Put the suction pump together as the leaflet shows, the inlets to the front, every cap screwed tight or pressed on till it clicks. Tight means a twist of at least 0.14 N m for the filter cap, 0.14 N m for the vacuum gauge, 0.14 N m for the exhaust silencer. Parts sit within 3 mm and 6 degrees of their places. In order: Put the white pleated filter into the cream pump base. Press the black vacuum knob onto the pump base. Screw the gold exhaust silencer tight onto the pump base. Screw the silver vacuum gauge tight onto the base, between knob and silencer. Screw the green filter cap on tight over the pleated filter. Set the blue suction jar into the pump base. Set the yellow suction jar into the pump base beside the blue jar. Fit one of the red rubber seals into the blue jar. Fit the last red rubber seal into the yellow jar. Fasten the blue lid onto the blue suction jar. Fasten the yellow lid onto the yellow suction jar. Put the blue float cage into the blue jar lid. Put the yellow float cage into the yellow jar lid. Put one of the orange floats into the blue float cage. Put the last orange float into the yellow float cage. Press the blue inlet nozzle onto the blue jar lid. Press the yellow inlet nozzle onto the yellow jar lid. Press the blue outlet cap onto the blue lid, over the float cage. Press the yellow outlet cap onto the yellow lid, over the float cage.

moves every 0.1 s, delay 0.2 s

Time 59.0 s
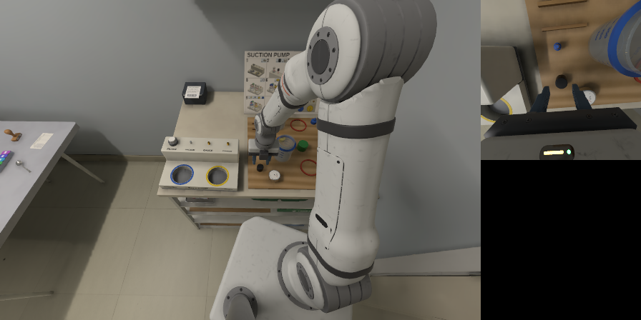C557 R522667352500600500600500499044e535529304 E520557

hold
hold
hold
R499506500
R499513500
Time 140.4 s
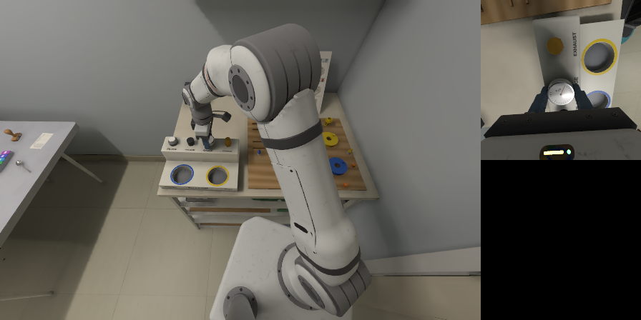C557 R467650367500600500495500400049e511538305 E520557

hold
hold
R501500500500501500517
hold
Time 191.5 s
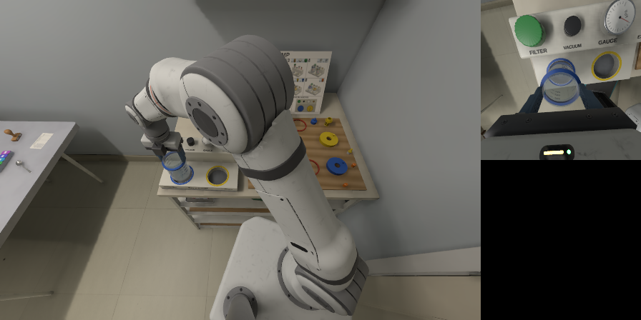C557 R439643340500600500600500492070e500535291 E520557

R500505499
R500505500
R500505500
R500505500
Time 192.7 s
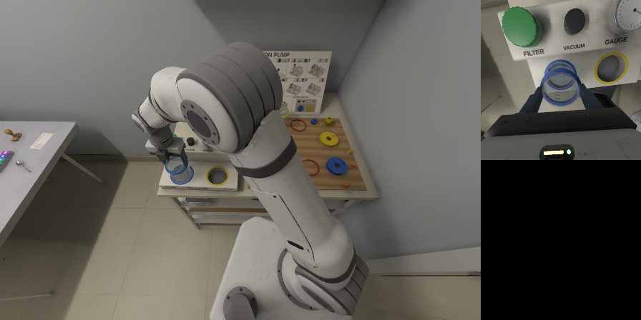C557 R439650340500600500600500492070e498538293 E520557

R500505500
R500504500500500500524
hold
hold
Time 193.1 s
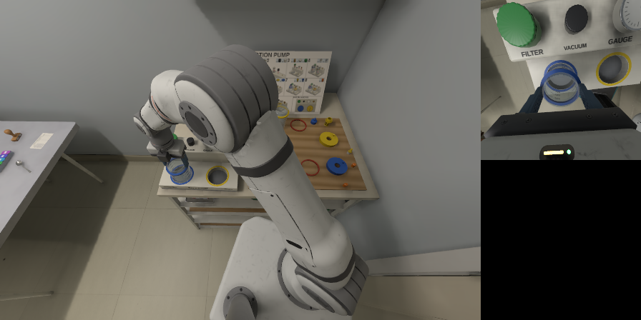C557 R439652340500600500600500492070e497539294 E520557

hold
hold
hold
hold
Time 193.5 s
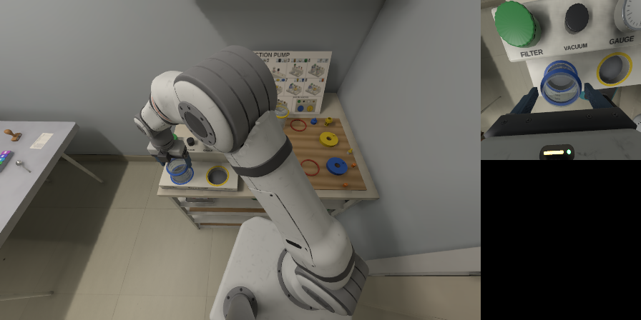C557 R439653340500600500600500492094e497539294 E520557

hold
R500492500
R501485501
R508478505
R516476511
R527478519
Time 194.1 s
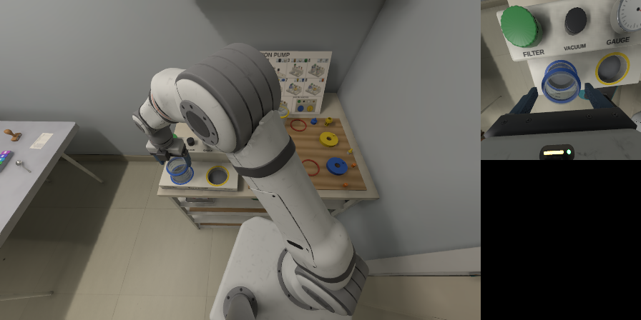C557 R439648341500600500600500492094e500536293 E520557

R537484526
R543489530
R544494531
R544496532
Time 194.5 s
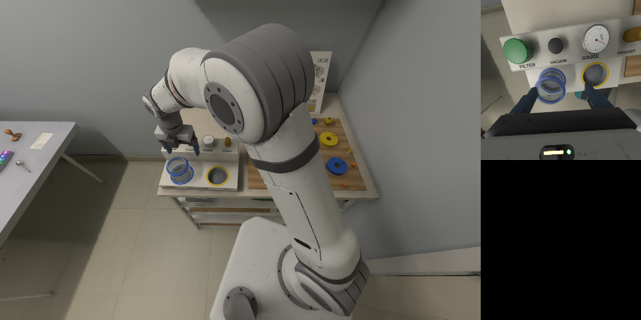C557 R450640349500600500600500492094e507533293 E520557

R544498532
R545499532
R545499531
R544499531
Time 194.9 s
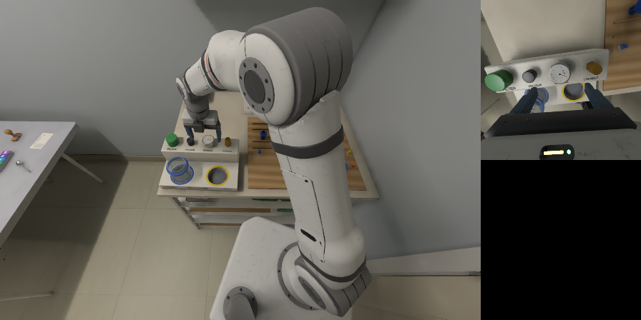C557 R472638364500600500600500492094e518532300 E520557

R544500532
R545501532
R545502531
R544502531
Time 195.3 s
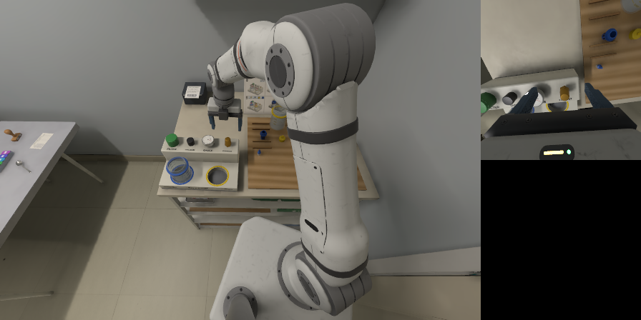C557 R489638377500600500600500492094e524533305 E520557

R544503532
R544504532
R545505531
R544506531
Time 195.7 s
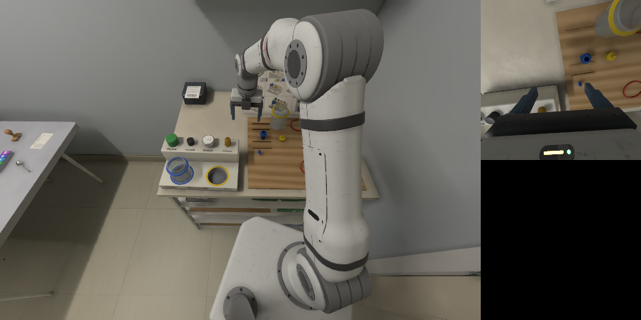C557 R509639391500600500600500492094e531536313 E520557

R544507531
R543508531
R541508529
R536507525
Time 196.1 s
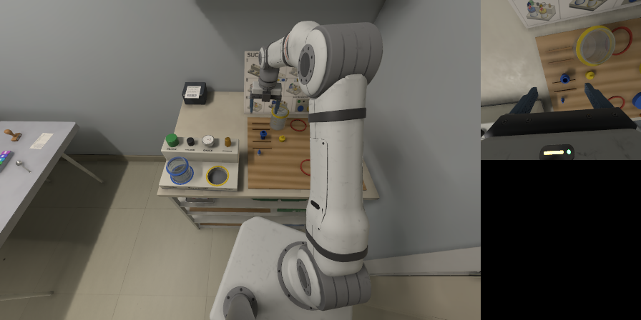C557 R528642405500600500600500492094e539543322 E520557

R529506520
R521504515
R513503510
R506501504
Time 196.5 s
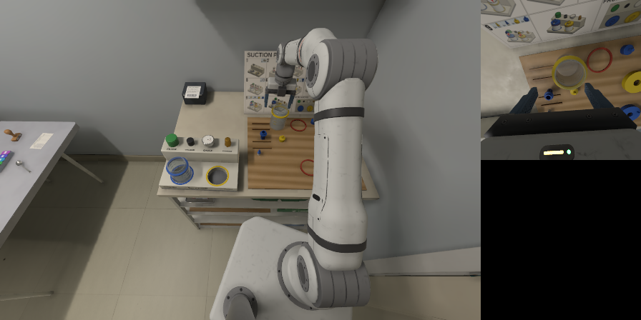C557 R544645416500600500600500492094e546551330 E520557

R502500501
hold
hold
hold
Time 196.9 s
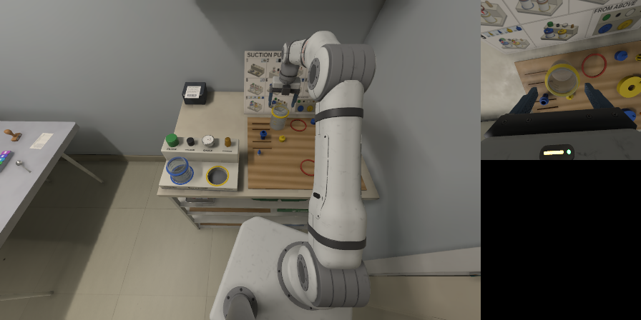C557 R547646419500600500600500492094e548554332 E520557

R502505500
R504511500
R503515500
R501514500500500501500
R500512500
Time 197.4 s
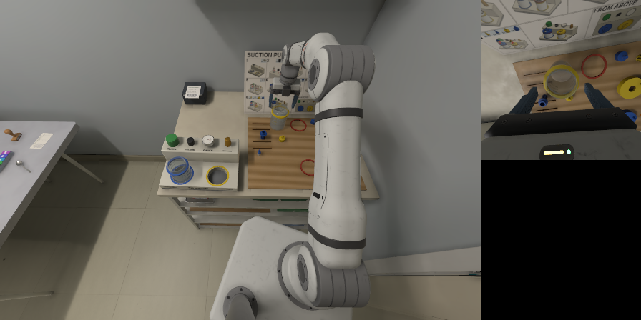C557 R549649419500600500600500492094e548555333 E520557

R500509500
R500505500
hold
hold
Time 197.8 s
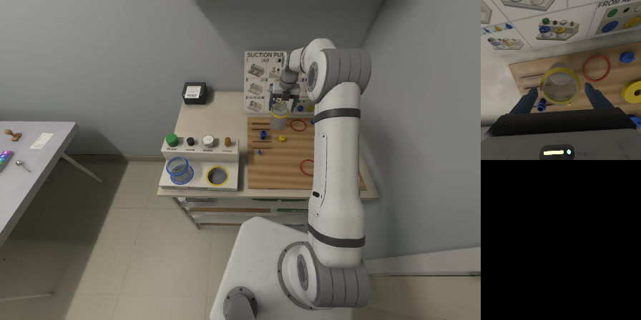C557 R549653419500600500600500492094e549557335 E520557

R500500500500500500460
R500500500500500500460
R500500500500500500460
R500499500500500500460
R500499499500500500460
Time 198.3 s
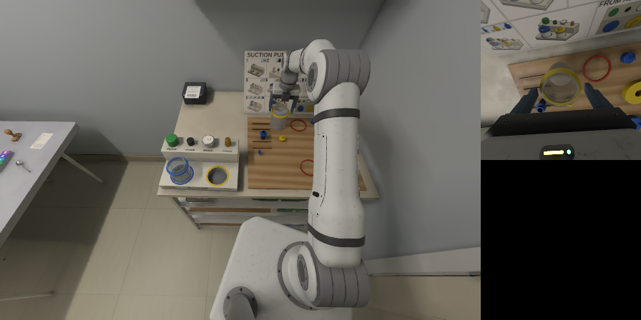C557 R549654419500600500600500492088e549557335 E520557

R500500499500500500460
R500500500500500500490
R500500500500500500490
R500500500500500500490
hold
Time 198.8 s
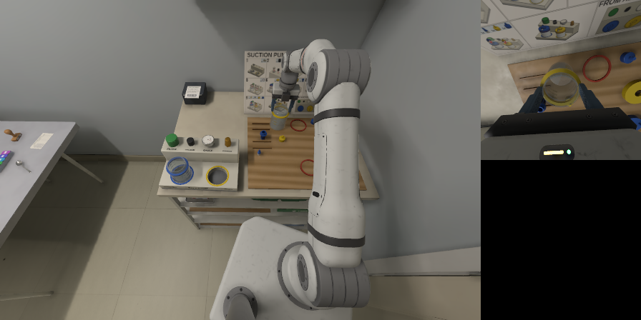C557 R549654419500600500600500492071e549557335 E520557

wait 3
R500493500
R499485499
R497475497
R493469493
R488462487
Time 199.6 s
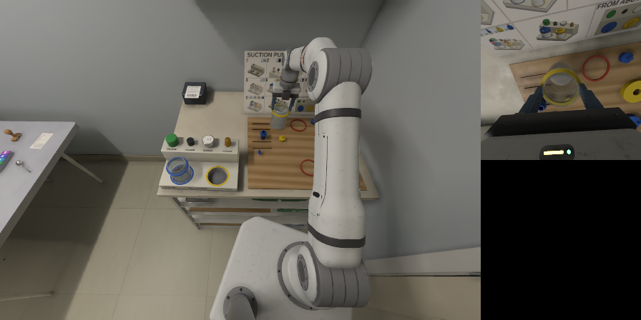C557 R548650419500600500600500492071e548554333 E520557

R482460480
R476462473
R471468468
R469474466
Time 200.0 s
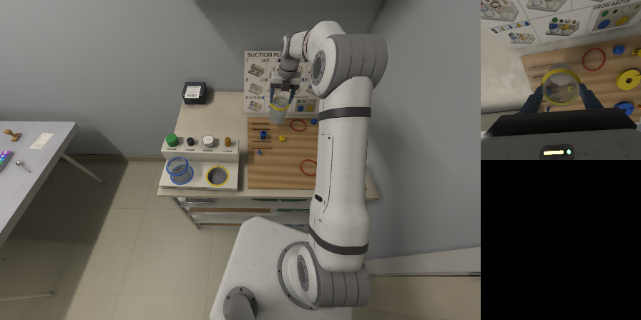C557 R542634412500600500600500492071e545543323 E520557

R467479464
R466482463
R466483462500499500500
R465485462
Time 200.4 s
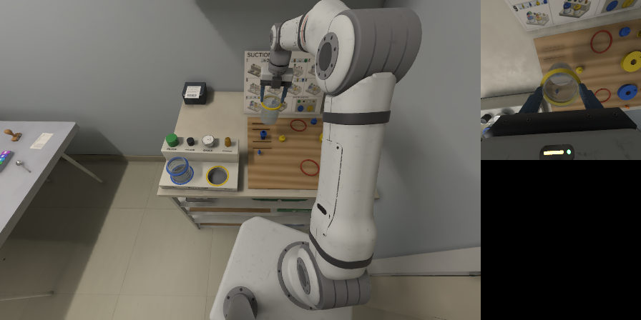C557 R528623397500600500600500492071e540532308 E520557

R465486462
R465487462499500500500
R465487462
R465487462
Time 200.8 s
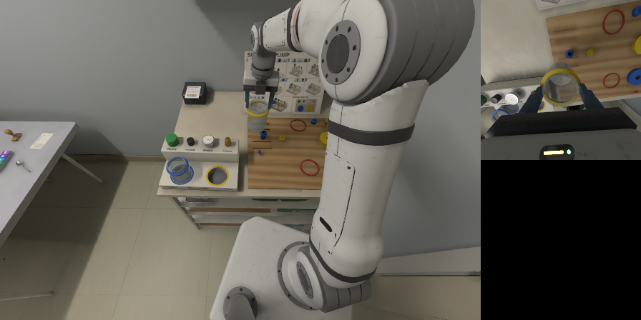C557 R515618382500600501600500492071e537526298 E520557

R465487462
R465488462
R465491462
R465498462
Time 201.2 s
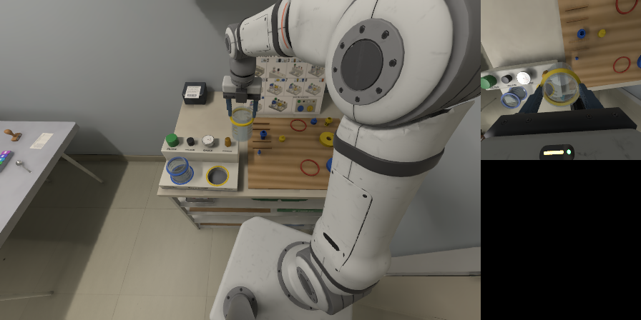C557 R500612365500600500600500492071e534521285 E520557

R466507463
R469521467
R474533472
R483542481
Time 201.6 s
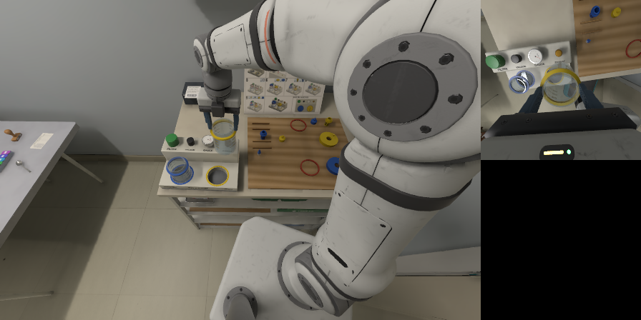C557 R483612347500600500600500492071e531518276 E520557

R490545489
R496541495500500500500
R498534498
R500524499
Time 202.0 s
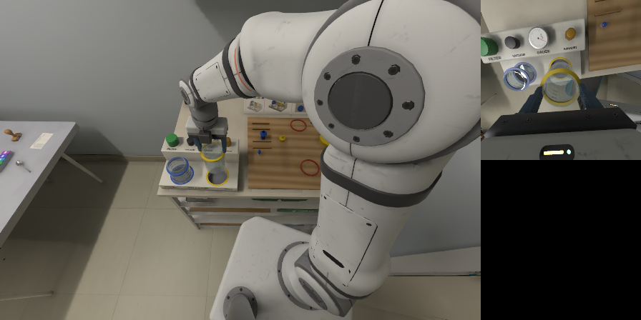C557 R476631339500600500600500492071e525521281 E520557

R501515499
R500507500
R500502500
hold
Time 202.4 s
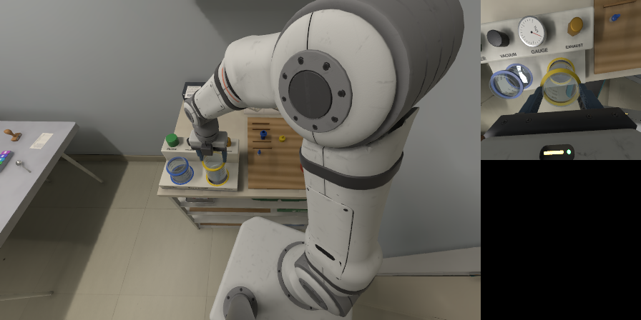C557 R476640339500600500600500492071e522523284 E520557

hold
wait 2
R500501500
R500503500
R500505500
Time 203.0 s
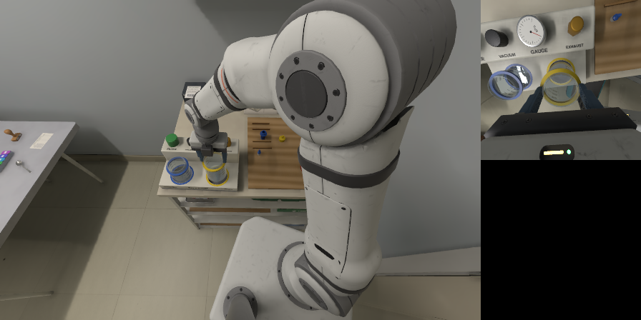C557 R476641339500600500600500492071e522523284 E520557

R500505500
R501505500
R501505500
R500505500
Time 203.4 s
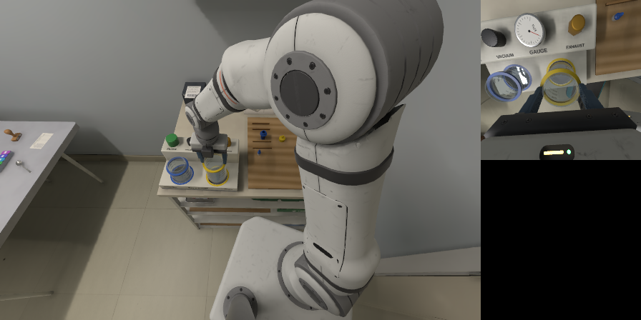C557 R476643339500600500600500492071e521524285 E520557

R500505500
R500505500
R500505500
R500505500
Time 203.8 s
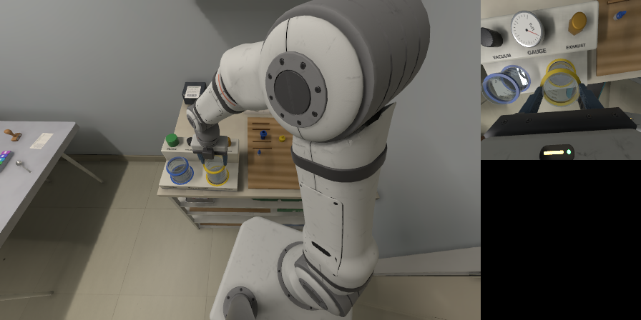C557 R476646339500600500600500492071e520524287 E520557

R500505500
R500505500
R500505500
R500505500
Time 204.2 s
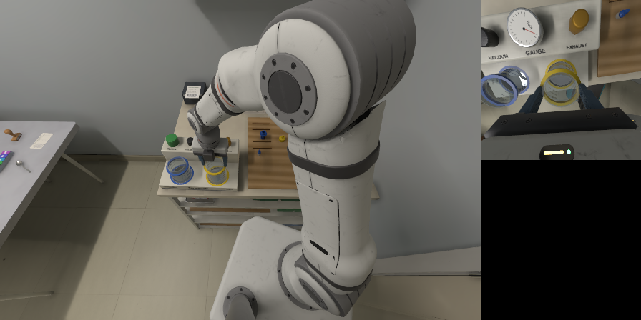C557 R476648339500600500600500492071e519525287 E520557

R500505500
R500505500
R500505500
R500505500
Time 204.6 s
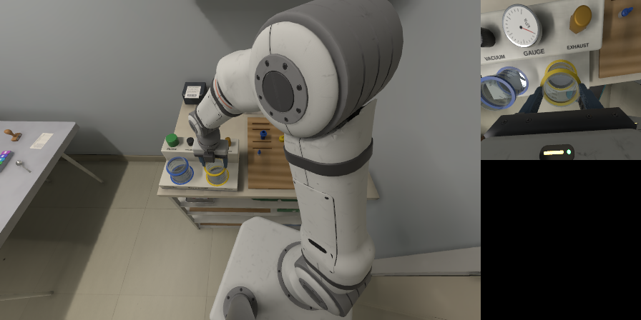C557 R476651339500600500600500492071e518526289 E520557

R500505500
R500504500500500500523
hold
R500499500
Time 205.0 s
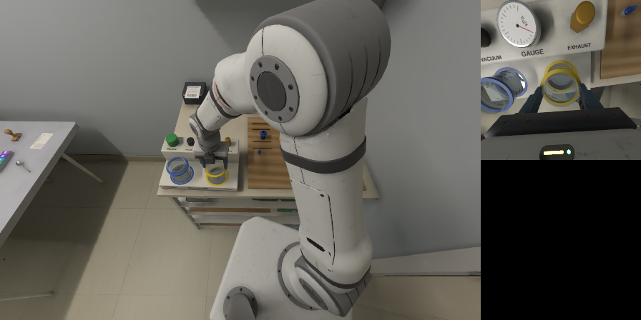C557 R476653339500600500600500492074e517527290 E520557

hold
hold
hold
hold
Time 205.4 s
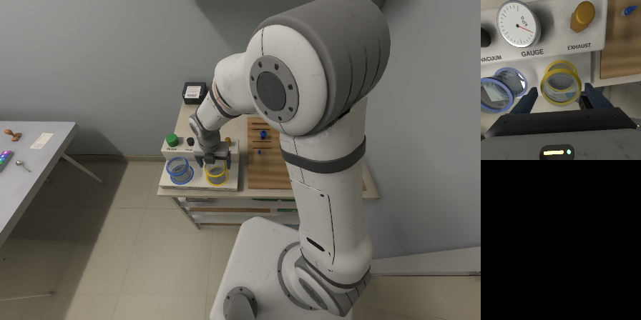C557 R476653339500600500600500492094e517527290 E520557

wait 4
R500494500
R502487500500500500506
R511482501
R522483503
R535488505
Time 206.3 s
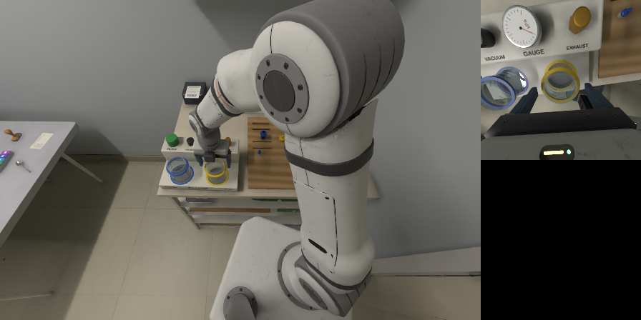C557 R478648339500600500600500493096e520525288 E520557

R545494506500499500500
R551498507
R552501507
R552504507500499500500
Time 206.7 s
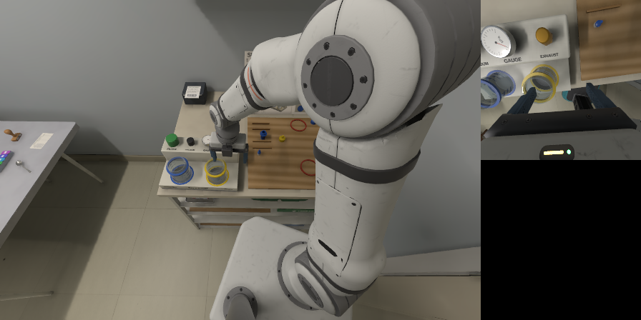C557 R494644342499600500600501493100e527522285 E520557

R552507507
R552510507500499499500
R551513507
R551515507
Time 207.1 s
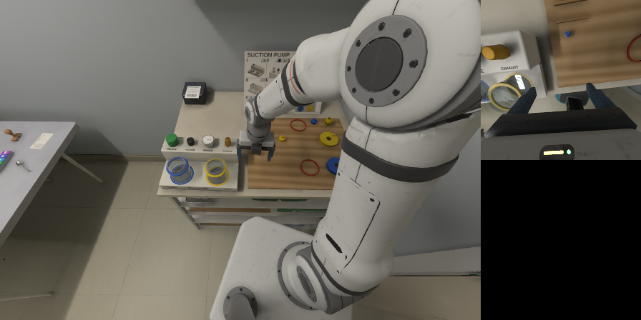C557 R516647345499600500600501494100e536520285 E520557

R551516507
R550516507500499499500
R550517507
R550518507
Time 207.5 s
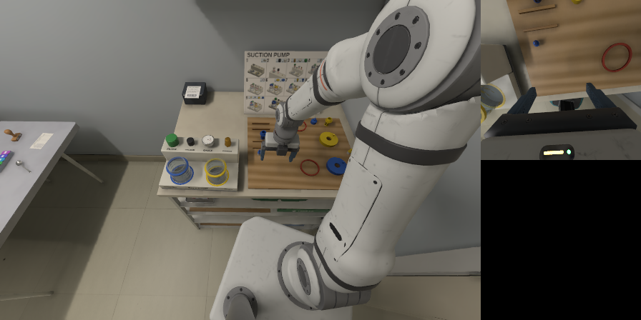C557 R541654349499600500600501495100e546522292 E520557

R550519507500499500500
R548518507
R546517507
R539515506501499499500
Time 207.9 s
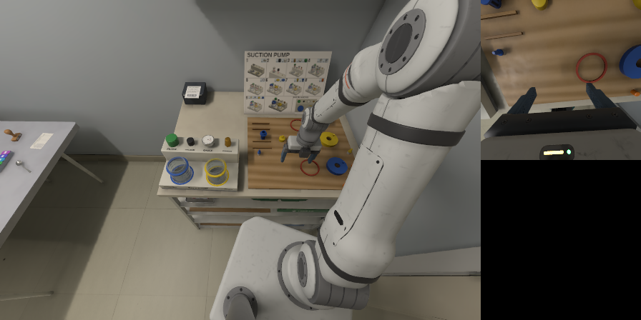C557 R563662352499600500600501496100e556527301 E520557

R532513505
R523510504
R515506502
R507503501
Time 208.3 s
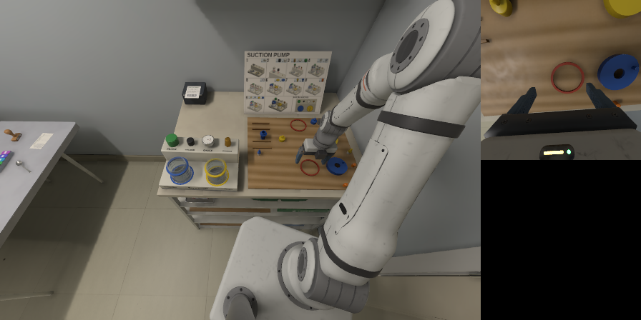C557 R577668354499600500600501497100e564531306 E520557

hold
R500500500
hold
hold
R500504500
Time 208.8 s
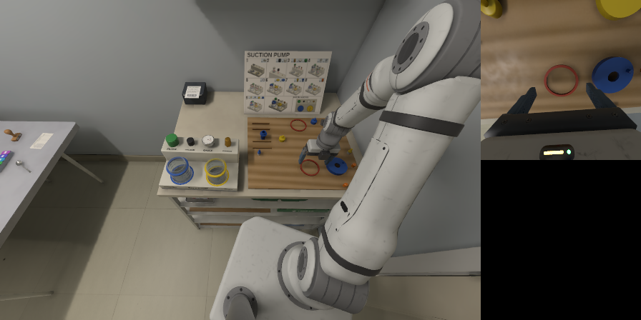C557 R579668354500600500600500497100e565531307 E520557

R500510500
R501514500
R501516500
R500515500
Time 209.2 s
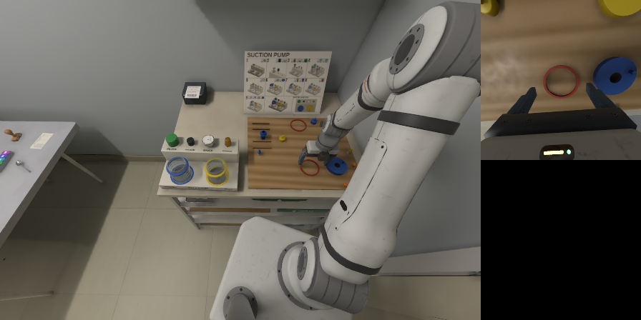C557 R579672354500600500600500497100e566534309 E520557

R500513500
R500510500
R500508500
R500504500
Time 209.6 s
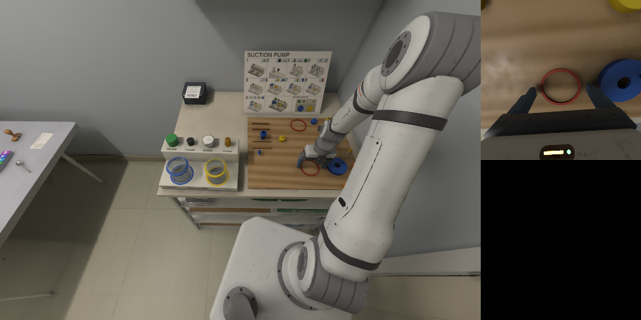C557 R579678355500600500600500497100e567536313 E520557

hold
hold
R500501500500500500460
R500501500500500500460
R500500500500500500460
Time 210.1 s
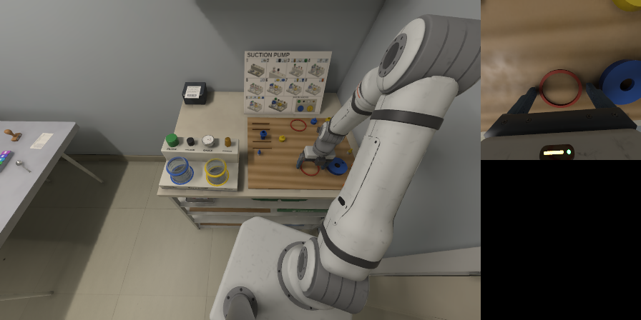C557 R579679355500600500600500497100e567538314 E520557

R499501500500500500460
R500500500500500500460
R500501499499500500490
R500501500500500500490
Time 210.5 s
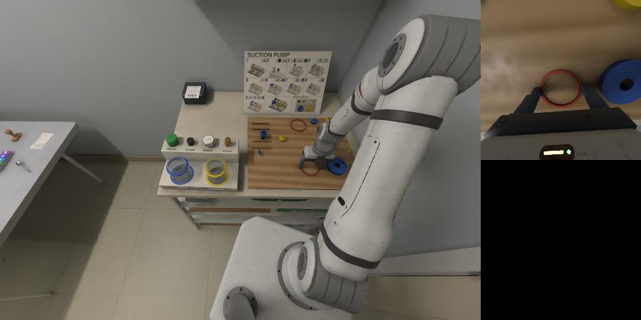C557 R579679355500600500600500497083e567538314 E520557

R500501500500500500490
hold
hold
hold
hold
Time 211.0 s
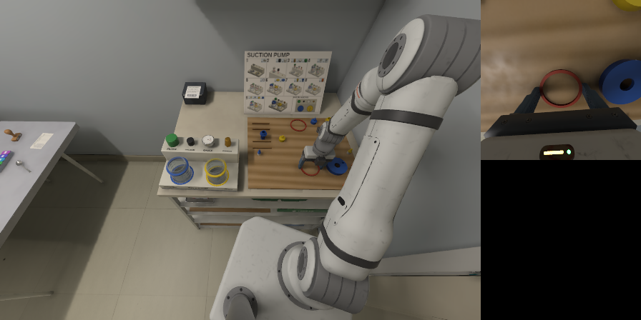C557 R579679355500600500600500497083e567538314 E520557

R500494500
R498486500
R490479498
R480476498
R467477497
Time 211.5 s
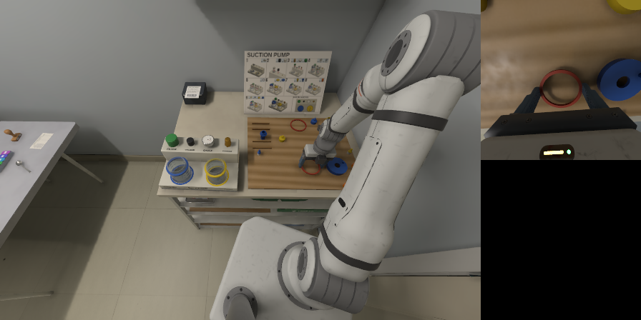C557 R577674354501600500600499497083e565534311 E520557

R456480496
R451481495
R450481496
R449482495
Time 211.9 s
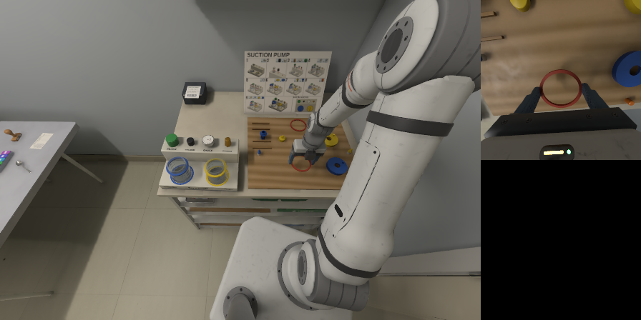C557 R560664353501600500600499497083e554528303 E520557

R449482496
R449482496
R449482496500499501500
R448483495
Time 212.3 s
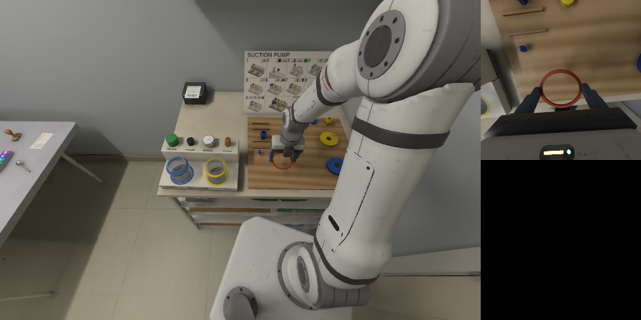C557 R538657350501600500600499497083e544524295 E520557

R448482496
R449482496
R449483496
R448484496
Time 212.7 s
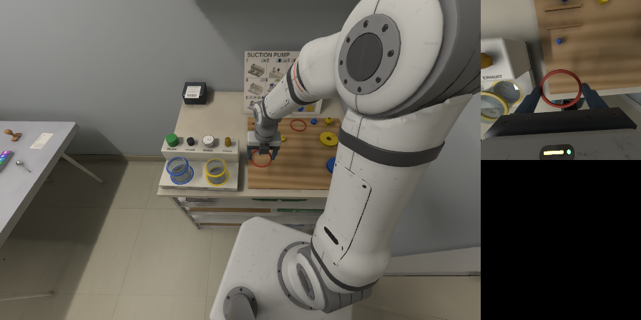C557 R515649348501600500600499498083e536522289 E520557

R447486496
R447489496
R446491496
R445493496
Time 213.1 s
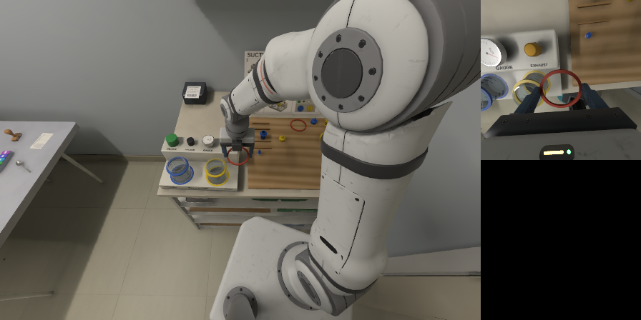C557 R493643346501600500600499498083e528522286 E520557

R446495496
R446498496500500500500
R446500495
R446502495
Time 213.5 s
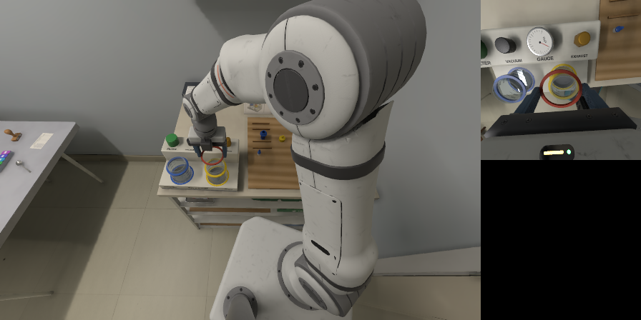C557 R472640344500600500600500498083e520524287 E520557

R449503496
R456504497
R465504497
R475503498
